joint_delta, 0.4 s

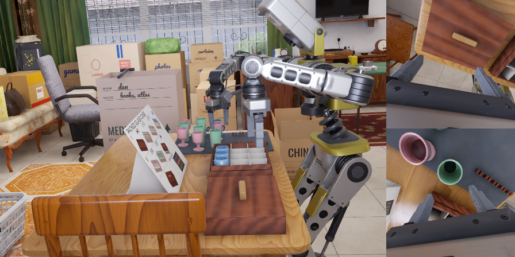R joints 101 54 -106 118 -87 81 -63, 387 -211 894, 0 0 -100, -82 -57 0, 76. L joints 123 82 -107 97 -84 105 -166, 377 460 1012, 0 0 -100, -3 -100 0, 110. Torso joints 361. Base. Camera 642 1634 1354, -7 -97 -25, -99 9 -6

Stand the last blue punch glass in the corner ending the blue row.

R529663467499487519338500 L501499501499500502500500 T498 B500500500
